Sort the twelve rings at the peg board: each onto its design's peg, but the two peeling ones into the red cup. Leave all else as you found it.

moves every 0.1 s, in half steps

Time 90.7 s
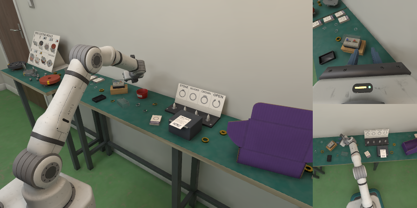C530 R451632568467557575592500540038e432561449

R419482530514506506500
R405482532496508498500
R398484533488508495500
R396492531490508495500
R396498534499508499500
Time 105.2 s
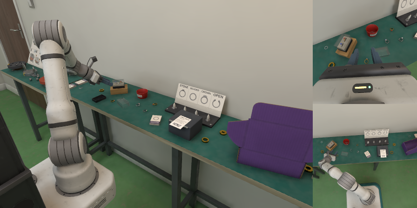C530 R433629547569561539548500412038e405539449

B545494422
B539492433
B531490450
B521489471
R496498498 B511487495
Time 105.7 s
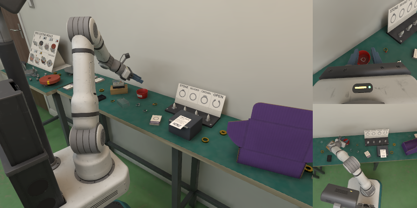C530 R472629554575561524530500405038e428539464

R492496497
hold
R499500501
hold
R500500500
hold
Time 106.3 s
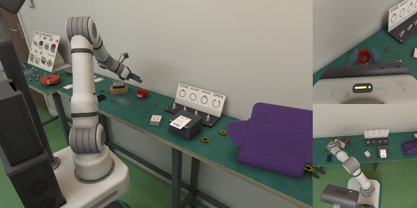C530 R470629554575561525531500405038e428539464

hold
R487498512 B500500500
R472496525500498500500
R455494540499496499500
R449498551499492499500
